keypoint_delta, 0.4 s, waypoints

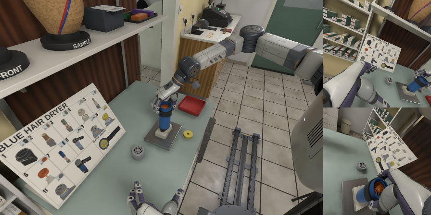R 33 515 601, 0 100 -1, -94 0 -34, 59, tips 16 10 125, 25 84 125, 6 84 125, -10 40 59, -21 39 53. L 5 455 202, 10 49 86, 99 0 -11, 96, tips 15 12 123, 21 -106 124, 4 -106 125, -13 -107 122, -28 -104 102. Base. Camera 688, 2 64 77, 100 -3 0

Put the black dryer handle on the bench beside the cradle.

R500458500486500495514500504t504551483i497473495m499473492r500501499l500501498 L500500500 B500500500
